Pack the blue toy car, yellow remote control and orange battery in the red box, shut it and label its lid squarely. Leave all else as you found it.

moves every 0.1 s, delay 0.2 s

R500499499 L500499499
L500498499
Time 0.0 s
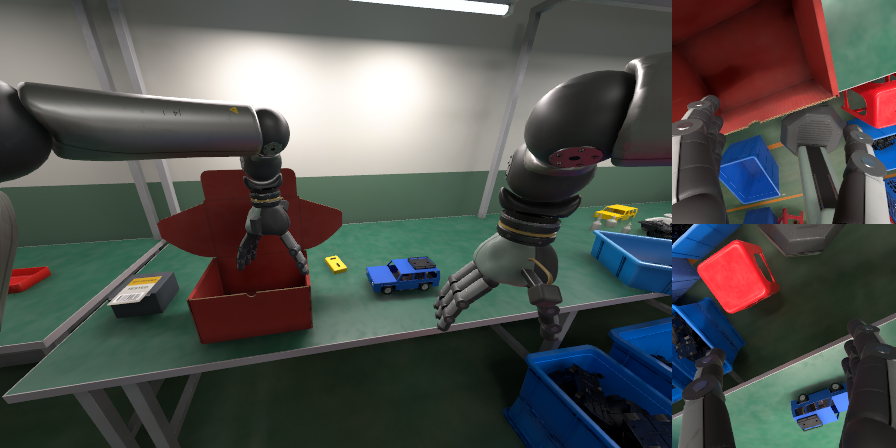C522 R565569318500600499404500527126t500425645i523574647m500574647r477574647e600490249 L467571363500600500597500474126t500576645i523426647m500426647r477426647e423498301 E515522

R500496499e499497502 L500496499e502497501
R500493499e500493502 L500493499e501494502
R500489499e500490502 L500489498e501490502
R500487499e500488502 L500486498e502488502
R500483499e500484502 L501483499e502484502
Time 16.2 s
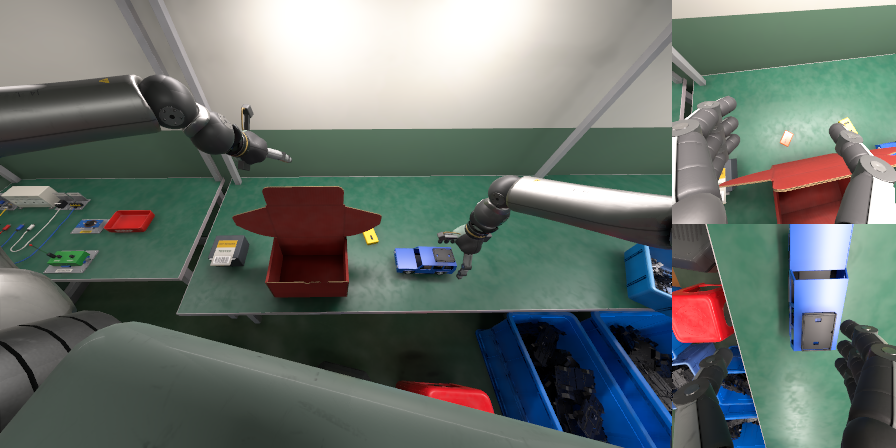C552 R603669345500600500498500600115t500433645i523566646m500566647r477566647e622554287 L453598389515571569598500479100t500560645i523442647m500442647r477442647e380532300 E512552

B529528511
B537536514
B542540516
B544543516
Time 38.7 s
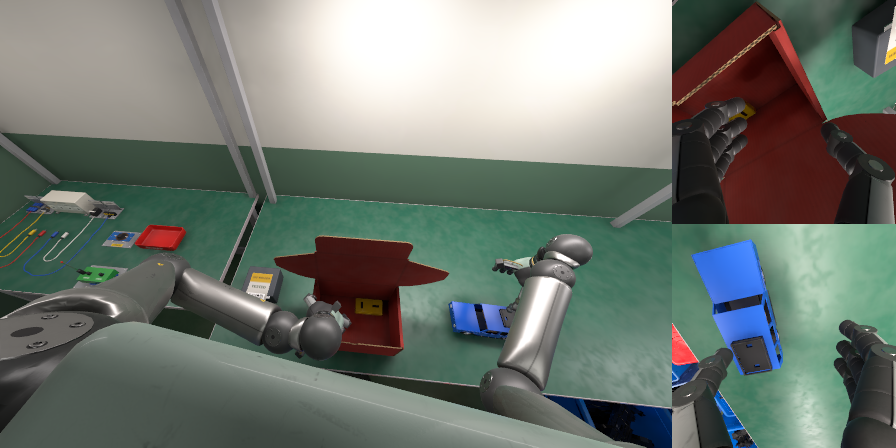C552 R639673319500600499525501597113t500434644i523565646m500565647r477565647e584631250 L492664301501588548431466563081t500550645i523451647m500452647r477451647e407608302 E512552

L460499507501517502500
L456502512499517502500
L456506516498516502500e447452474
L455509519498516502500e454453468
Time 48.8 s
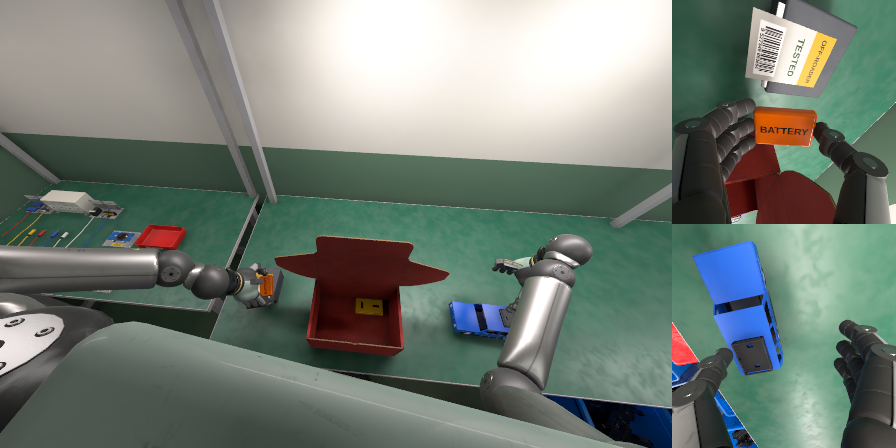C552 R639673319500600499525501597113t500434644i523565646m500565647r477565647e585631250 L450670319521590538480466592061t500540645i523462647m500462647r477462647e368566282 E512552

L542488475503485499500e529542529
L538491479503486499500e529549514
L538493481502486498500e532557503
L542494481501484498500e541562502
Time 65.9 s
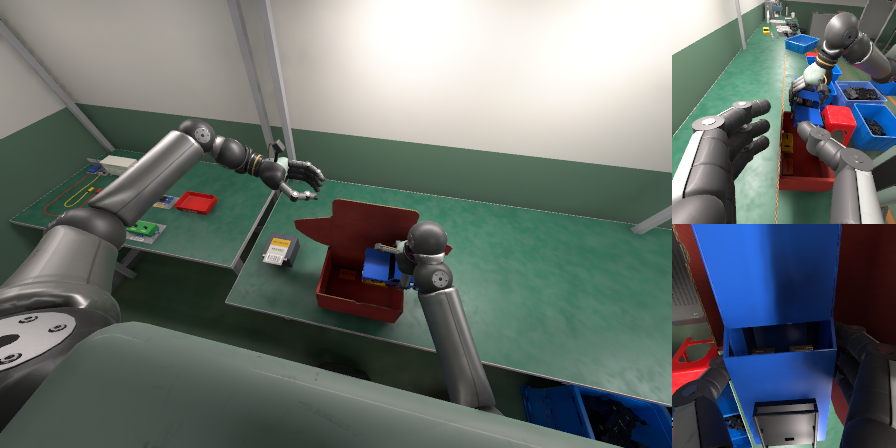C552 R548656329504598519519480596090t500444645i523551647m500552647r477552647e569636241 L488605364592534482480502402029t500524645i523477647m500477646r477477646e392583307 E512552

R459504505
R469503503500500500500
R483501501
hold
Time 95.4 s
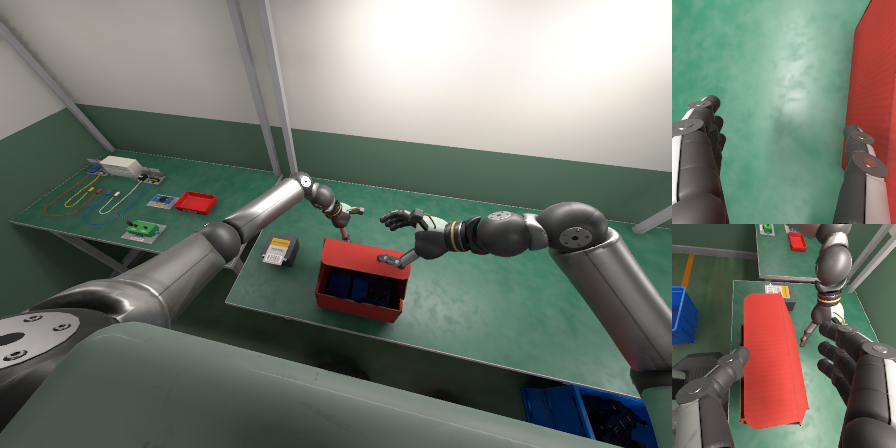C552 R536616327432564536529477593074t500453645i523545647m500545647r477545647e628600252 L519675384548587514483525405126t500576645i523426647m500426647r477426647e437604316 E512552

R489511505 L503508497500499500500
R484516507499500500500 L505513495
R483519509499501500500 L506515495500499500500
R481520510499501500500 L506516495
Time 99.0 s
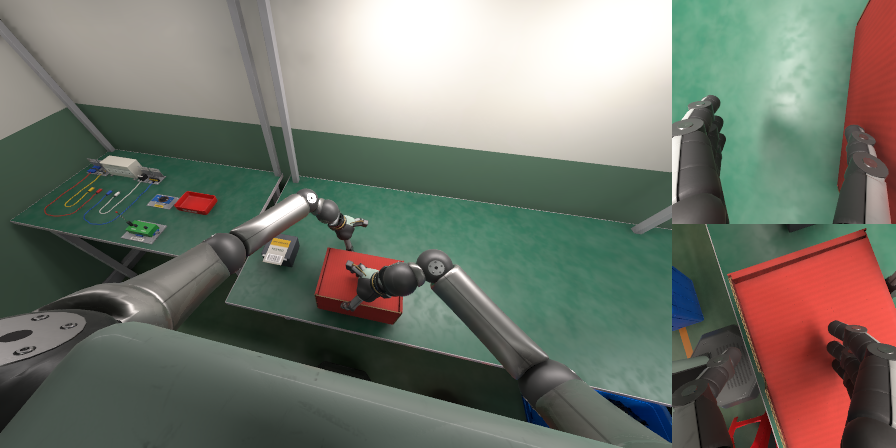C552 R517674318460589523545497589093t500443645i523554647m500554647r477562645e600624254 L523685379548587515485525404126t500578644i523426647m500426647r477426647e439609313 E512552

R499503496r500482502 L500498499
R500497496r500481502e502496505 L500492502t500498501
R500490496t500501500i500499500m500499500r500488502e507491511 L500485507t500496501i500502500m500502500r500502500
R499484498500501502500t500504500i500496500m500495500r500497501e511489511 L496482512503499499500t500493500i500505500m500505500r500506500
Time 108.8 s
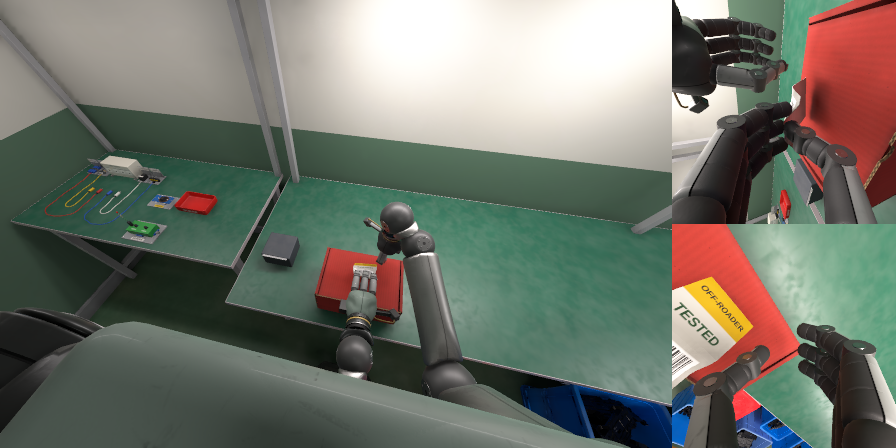C552 R547661344513598516560479577029t500475645i523522646m500523646r477523646e557633254 L524655323519534592493594466000t500508644i523499644m500495647r477499645e441637233 E512552

hold
L499501501
L498503505
L498506506
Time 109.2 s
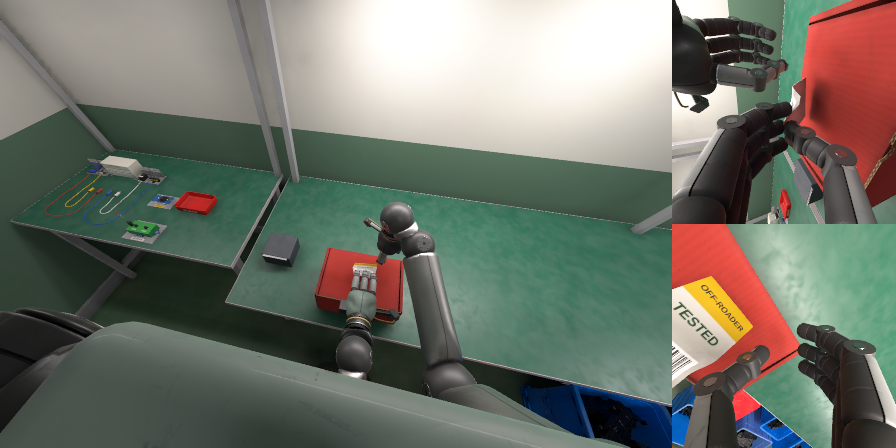C552 R547661344513598516560479577029t500475645i523522646m500523646r477523646e557633254 L524655323519534592493594466000t500508644i523499644m500495647r477499645e441637233 E512552

L499509503
L500511500
L500510497501501500500
L499507497
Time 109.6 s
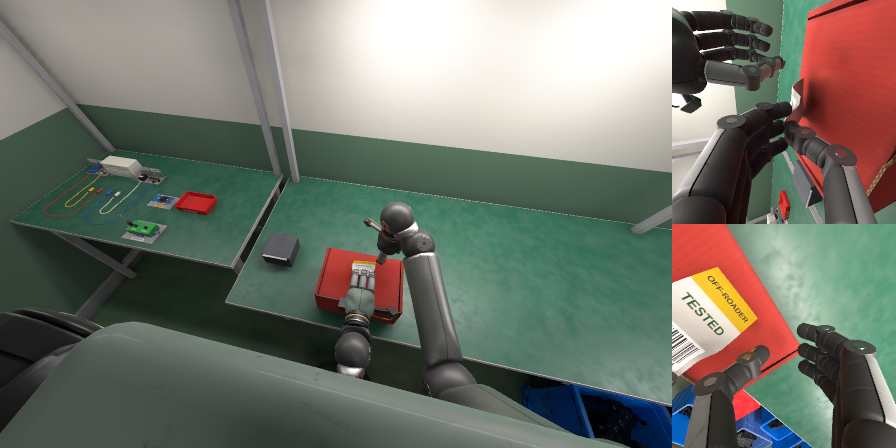C552 R547661344513598516560479577029t500475645i523522646m500523646r477523646e557633254 L524658325519534592493594466000t500508644i523499644m500495647r477499645e441637234 E512552

L499503498500500500500
hold
hold
hold
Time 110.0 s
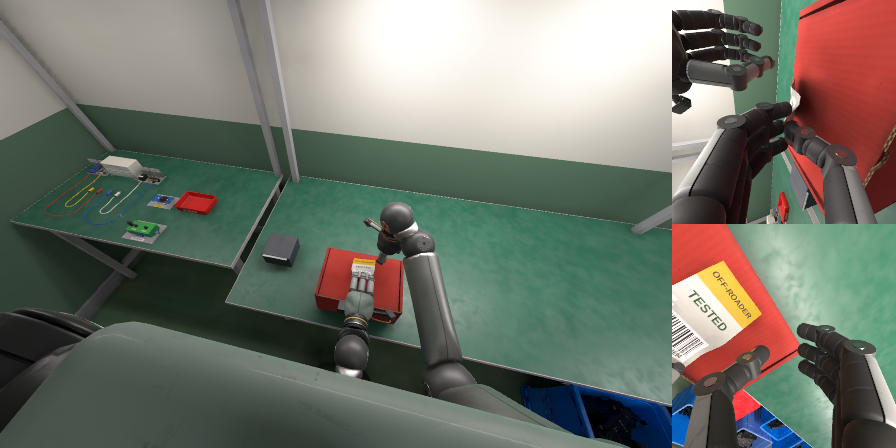C552 R547661344513598516560479577029t500475645i523522646m500523646r477523646e558633254 L524661325520534592493594467000t500508644i523499644m500495647r477499645e440637234 E512552

hold
Re505501500
hold
R498500499e506500500 L500500498499500501500
R493503499499499501500e502499501 L500503497496500501500
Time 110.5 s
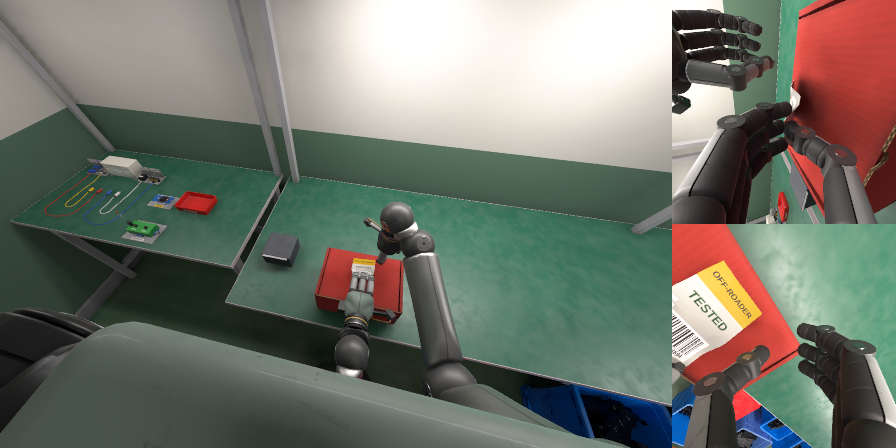C552 R547661344513598516560479577029t500475645i523522646m500523646r477523646e559633254 L524661325520534592493594467000t500508644i523499644m500495647r477499645e440637234 E512552

R487506499497499502500 L499506496494500501500
R481508499496500503500 L498507495493500502500
R477510498496500503500 L498507495491500502500
R476511498496499503500 L498506494490500502500
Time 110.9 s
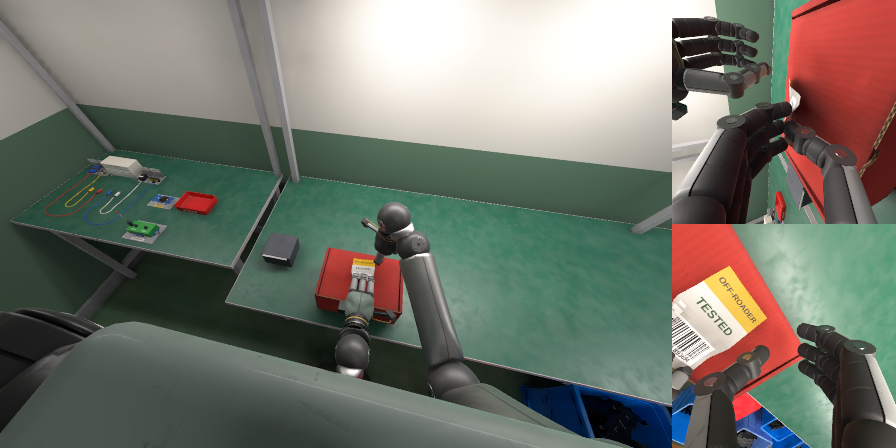C552 R543663344511598514560483578029t500475645i523523646m500523646r477523646e557633255 L523663324519540590491592461000t500508644i523499644m500495647r477499645e441637233 E512552

R479511498497499503500 L499504494491500502500
R485510498498500502500e498499502 L500502496494500501500
R491510498499500501500e503500500
R495511498499500501500e504501499
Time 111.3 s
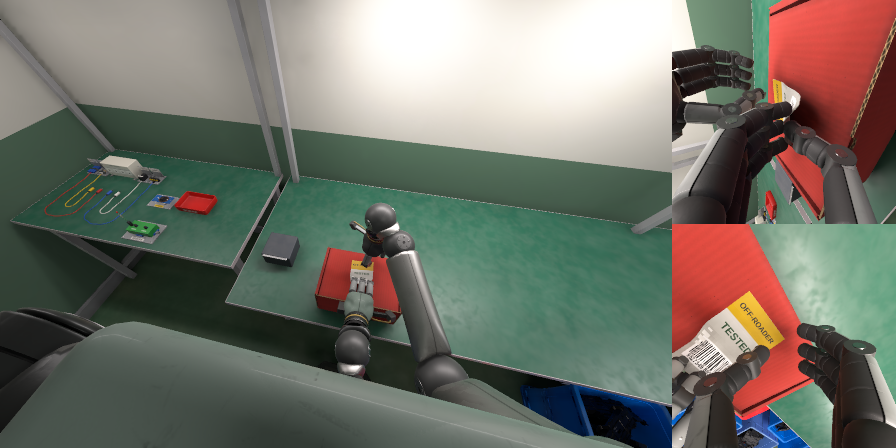C552 R533668343506599508560490580029t500475645i523522646m500523646r477523646e554632256 L523666321518552583489585449000t500508644i523499644m500495647r477499645e443637232 E512552

R497511497
R499511497
R500510496
R500509497
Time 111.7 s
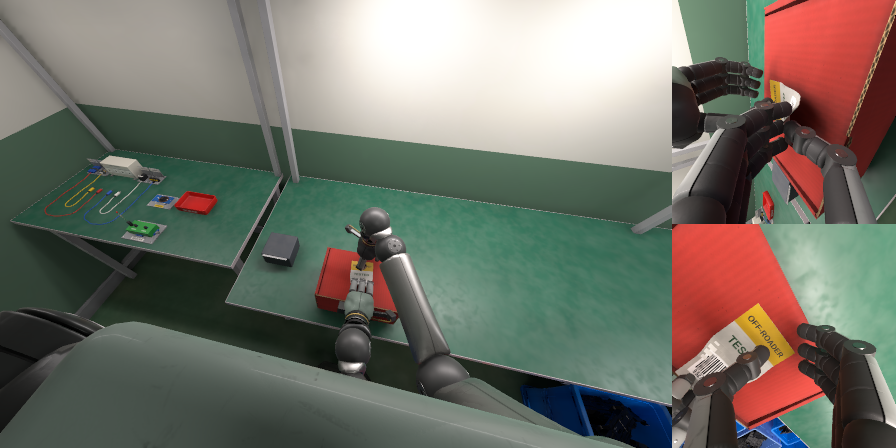C552 R531673343505600507560491580029t500475645i523522646m500523646r477523646e555632255 L523666321518553583489585448000t500508644i523499644m500495647r477499645e443637232 E512552

R500506498
R500505498 Lt500495498
Rt500499501 Lt500496499i500499501m500509496r500501500
Rt500498502 Lr500501500
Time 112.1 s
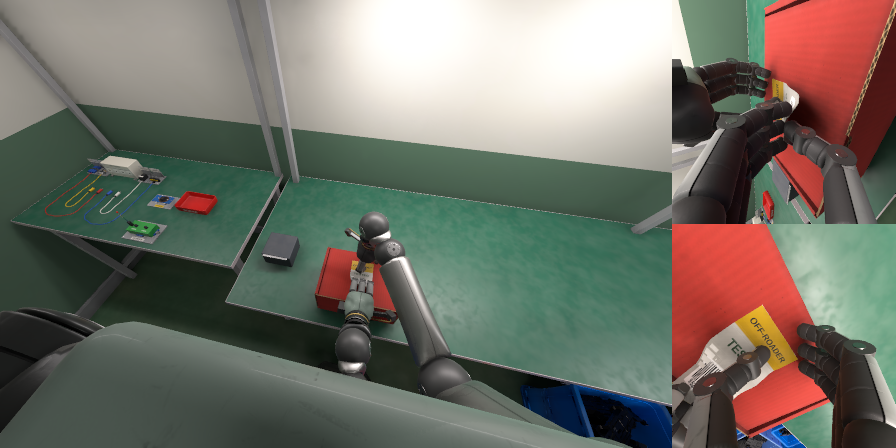C552 R531675342505600507560492580028t500476644i523522646m500523646r477523646e555633255 L523666322518553583489585448000t500508644i523499644m500495647r477498646e443637232 E512552

hold
hold
Rt500497502
L500500501
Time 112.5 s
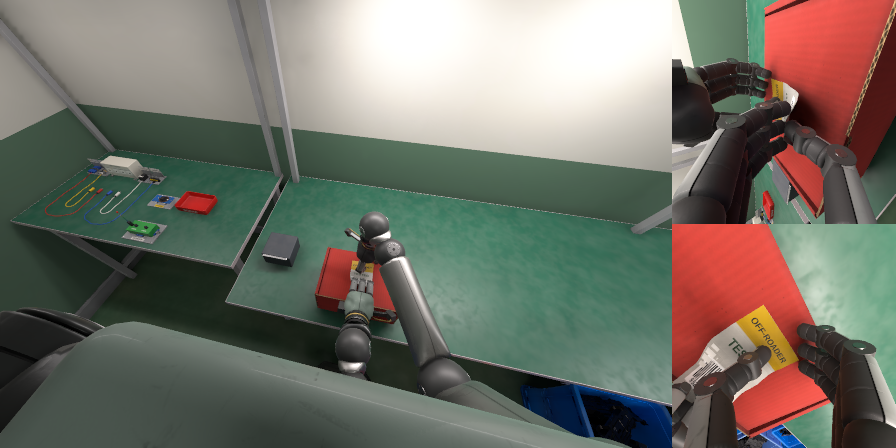C552 R531675342505600506560492580028t500477644i523522646m500523646r477523646e555633255 L523666322518553583489585448000t500509644i523498645m500495647r477498646e443637232 E512552

Rt500496502
hold
Rt500496502
Rt500495502
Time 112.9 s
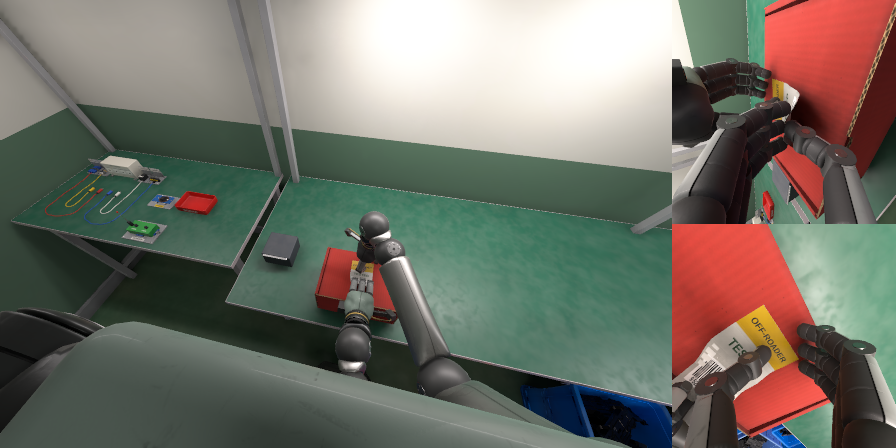C552 R531675342505600506560492580028t500477644i523522646m500523646r477523646e555633256 L523666322518553583489585448000t500509644i523498645m500495647r477498646e444637233 E512552

Lt500496499m500507497
Lt500498499m500503499r500500499
Rt500495502 Lt500501500m500499500r500499500
Li500499500
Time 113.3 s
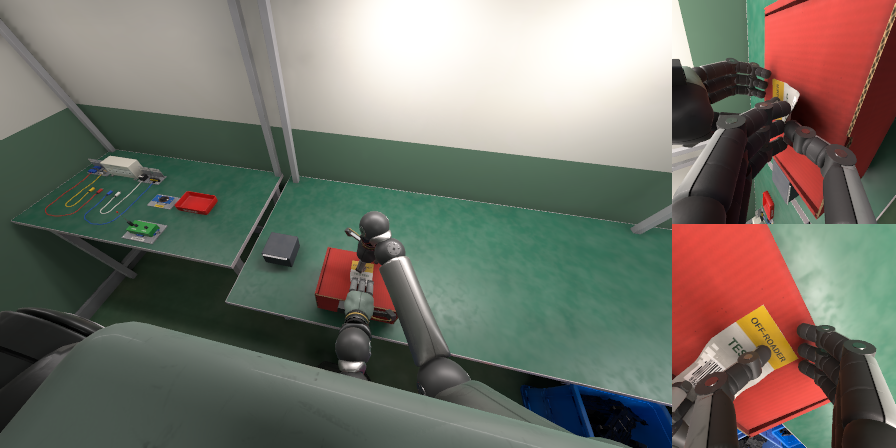C552 R531675342505600506560492580028t500477644i523522646m500523646r477523646e555633256 L523666322518553583489585448000t500509645i523498645m500495647r477498646e444637233 E512552

Rt500494502 Lt500501500i500498500r500499500
Rt500494502 Lt500502500m500499500r500498500
Rt500494502 Lt500504500i500497500m500498500r500497500
Rt500494502 Lt500508500i500493500m500493499r500492500
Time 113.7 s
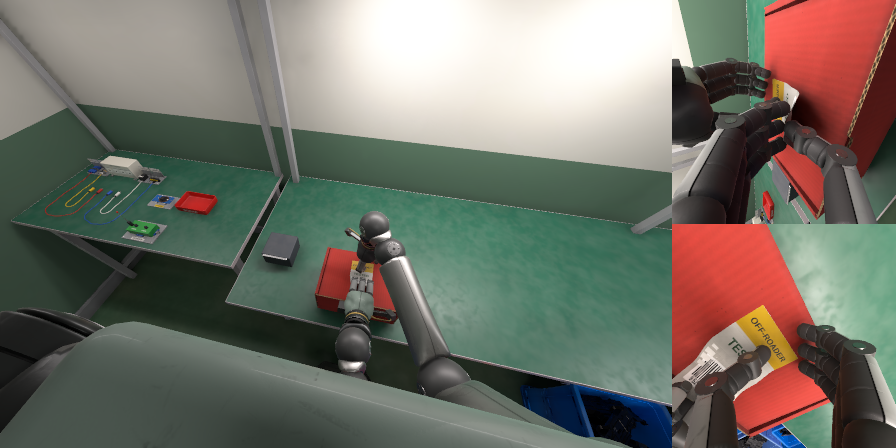C552 R531675342505600506560492580028t500476645i523522646m500523646r477523646e555633256 L523666322518553583489585448000t500509644i523496645m500493647r477497646e443637232 E512552

Rt500493503 Lt500512500i500489501m500490500r500488501
Lt500512500i500490501r500489501
Lt500510500i500493501
Lt500507500m500498500
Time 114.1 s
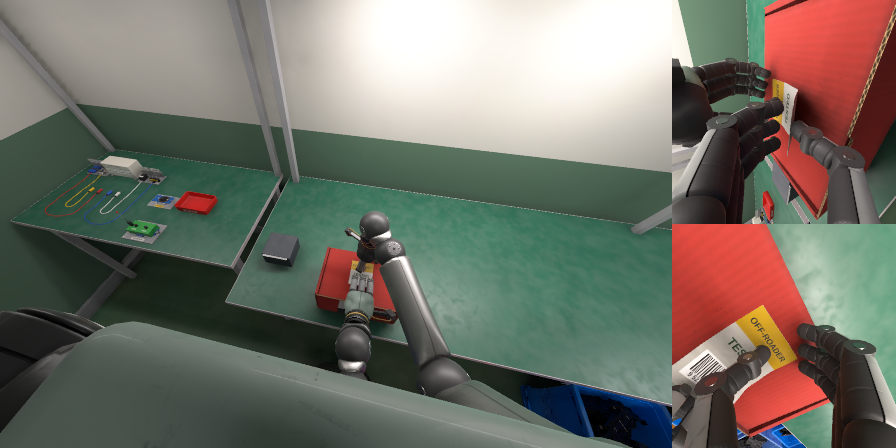C552 R531675342505600506560492580029t500476645i523522646m500523646r477523646e555632256 L523666322518553583489585448017t500519644i523487646m500485647r477487646e443637232 E512552

hold
Rt500493502 L499499498
L499499496t500500501
L498500494t500498501
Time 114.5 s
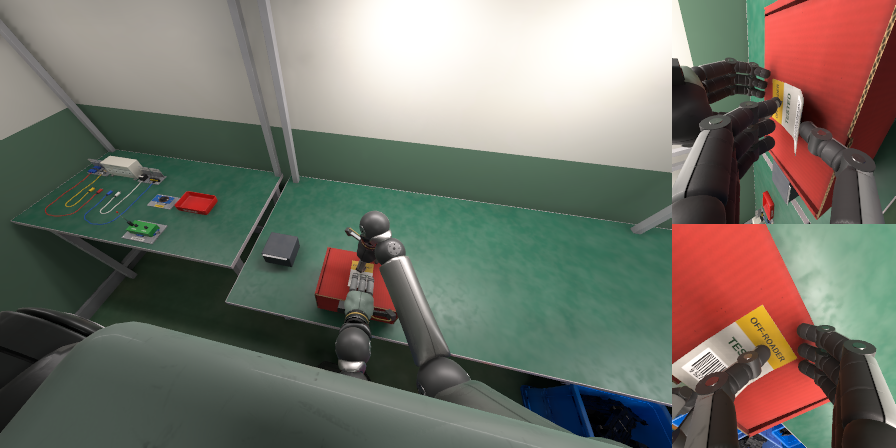C552 R531675342504600506560492580029t500476645i523522646m500523646r477523646e555632256 L523666322518553583489585448025t500526644i523484646m500483647r477483647e443637232 E512552

L498500494t500497501
L498499494t500496500
L499498494t500496499
L499499496t500496500
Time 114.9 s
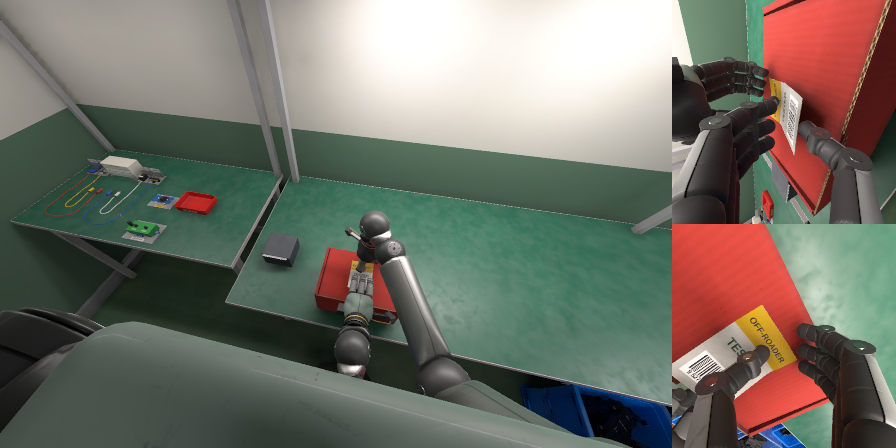C552 R531675342504600506560492580029t500475645i523522646m500523646r477523646e555632255 L522666320518553583489585448023t500524646i523484646m500483647r477483647e442636231 E512552

Rt500493501 L499500497t500496500
L499500497t500497500
L499499496
R500506498
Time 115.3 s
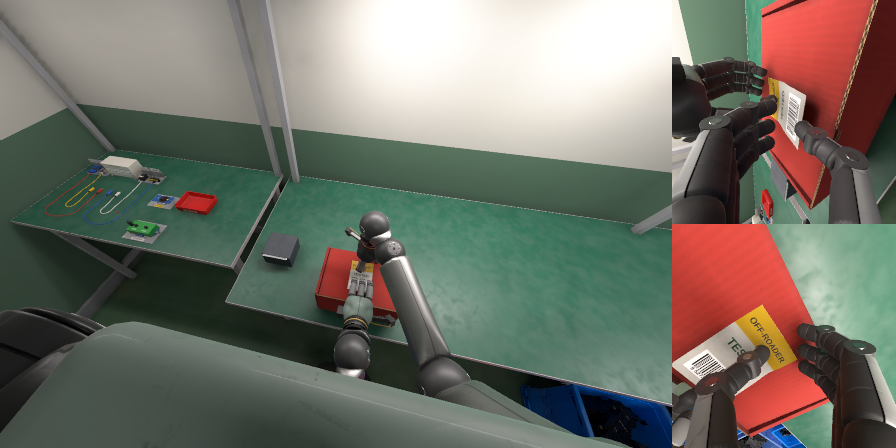C552 R531675342505600506560492580029t500475645i523522646m500523646r477523646e555632256 L522666318518553583489585448019t500520645i523484646m500483647r477483647e442636230 E512552

Rt500493502
hold
hold
L497498492496500501500e503498489
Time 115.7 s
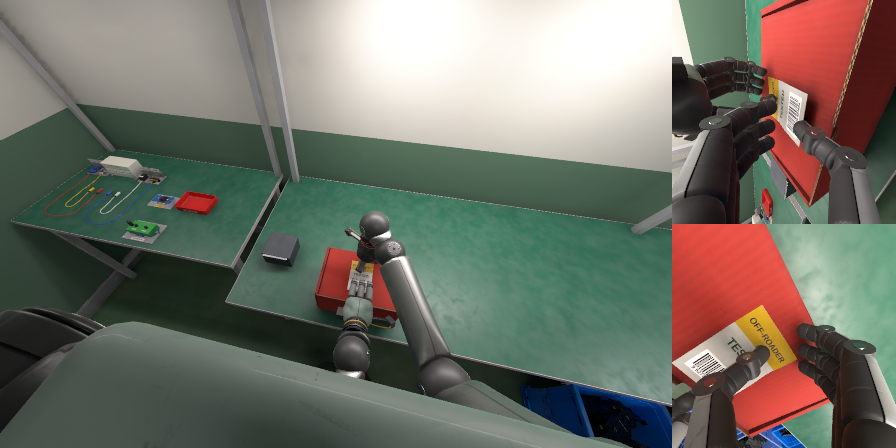C552 R531675343505600507560492580029t500475644i523523646m500523646r477523646e555633256 L522666318518553583489585448018t500519645i523484646m500483647r477483647e442636230 E512552

L494496484492500502500t500501500i500498501m500499500r500498500e507494476
R500504497 L486494480490500502500t500504500i500494501m500495500r500495500e505491470
R499502495501500499500 L478492482490500502500t500508500i500491500m500492500r500492500e502489468
R498501487502500498500 L467491490493500502500t500510500i500489500m500489500r500489500e490491476
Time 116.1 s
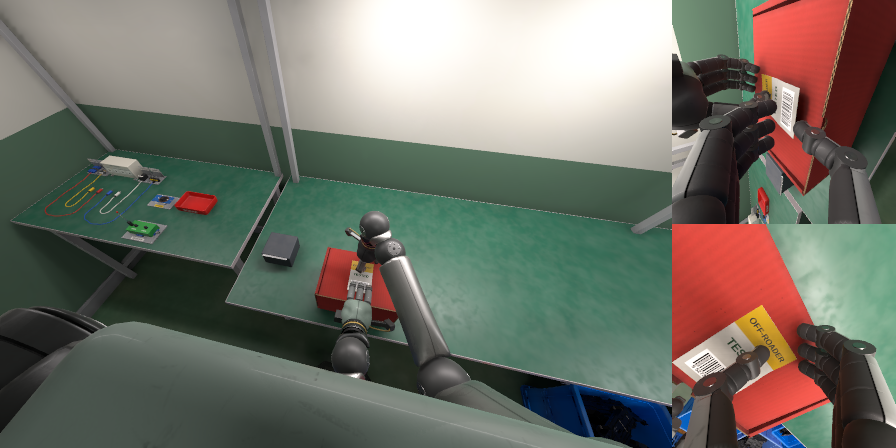C552 R531675342504600507560492580029t500475644i523523646m500523646r477523646e555633255 L519665312517561577487579440021t500520645i523482647m500482647r477482647e444634221 E512552

R496500480504500497500 L458491498495500501500t500512500i500489500m500488500r500488500e476493489
R494501475505500496500t500495502 L455491503497500501500i500491500e467495499
R494501473505500496500 L455491506498500501500e464495503
R494501473504500496500t500497501 L456491509e462494507
